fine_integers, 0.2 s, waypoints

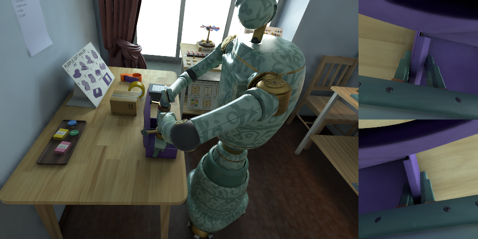R 433 -113 762, 23 -1 -97, -3 -100 0, 9. L 436 104 770, 21 -4 -98, -4 -100 3, 26. Base. Camera 429 785 1516, -10 -78 -61, -99 5 11
43312,-11288,76157,31159,-457,3561,913,43579,10420,76972,30915,-565,3322,2579,0,0,0

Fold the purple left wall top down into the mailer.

43333,-11250,75938,31163,-481,3522,0,43600,11010,76679,31117,-598,3312,1595,16,2,4
